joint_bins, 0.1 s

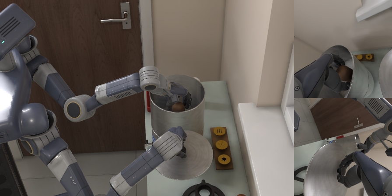R joints 60 64 -48 85 91 -93 -87, 527 -304 302, 50 2 -87, -4 100 0, 23, tips 16 26 124, 23 64 125, 5 66 124, -10 43 56, -22 41 51. L joints -55 74 34 52 -62 -89 39, 589 -104 294, 0 0 -100, -94 -34 0, 56, tips 15 -11 124, 24 -82 125, 6 -82 125, -9 -40 63, -21 -40 57. Torso joints 553. Base. Camera 161 -1295 1569, 18 70 -69, 95 -30 -5

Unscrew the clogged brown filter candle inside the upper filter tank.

128 128 128 128 128 128 128 24 128 128 128 128 128 128 128 128 128 128 128 128 128 128 128 130 124 133 141 152 132 82 152 128 128 128 128 128 128 128 128 128 128 128 128 128 128 128 128 128 128 128
